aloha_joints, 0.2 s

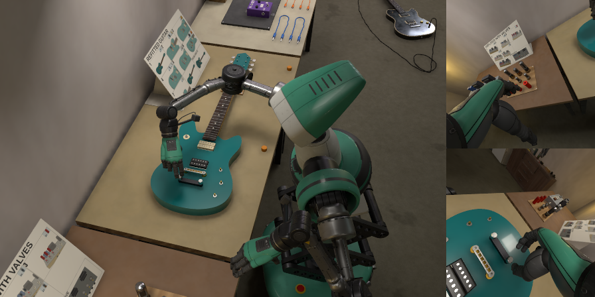R joints 112 37 -89 81 123 -73 -53, 565 -65 121, 0 -1 -100, -8 100 -1, 32, tips 15 24 124, 23 72 125, 6 71 125, -10 40 66, -21 39 59. L joints 0 70 73 128 92 -113 20, 337 415 258, 0 0 -100, -100 0 0, 96, tips 15 12 123, 21 -106 124, 4 -106 125, -13 -107 122, -28 -104 102. Torso joints 145. Base. Camera 439 1024 1400, -3 -68 -74, -100 7 -3
[0.004, 1.215, 1.267, 2.230, 1.598, -1.965, 0.344, 1.00, 0.015, 0.012, 0.123, 0.021, -0.106, 0.124, 0.004, -0.106, 0.125, -0.013, -0.107, 0.122, -0.028, -0.104, 0.102, 1.953, 0.641, -1.551, 1.410, 2.143, -1.273, -0.923, 0.34, 0.015, 0.024, 0.124, 0.023, 0.072, 0.125, 0.006, 0.071, 0.125, -0.010, 0.040, 0.066, -0.021, 0.039, 0.059, 0.145, 0.000, 0.000, 0.000]

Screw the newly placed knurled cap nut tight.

[0.004, 1.215, 1.267, 2.229, 1.598, -1.965, 0.343, 1.00, 0.015, 0.012, 0.123, 0.021, -0.106, 0.124, 0.004, -0.106, 0.125, -0.013, -0.107, 0.122, -0.028, -0.104, 0.102, 1.909, 0.494, -1.493, 1.181, 2.202, -1.537, -1.290, 0.27, 0.015, 0.027, 0.124, 0.023, 0.067, 0.125, 0.006, 0.066, 0.125, -0.011, 0.040, 0.066, -0.021, 0.039, 0.060, 0.144, 0.000, 0.000, 0.000]
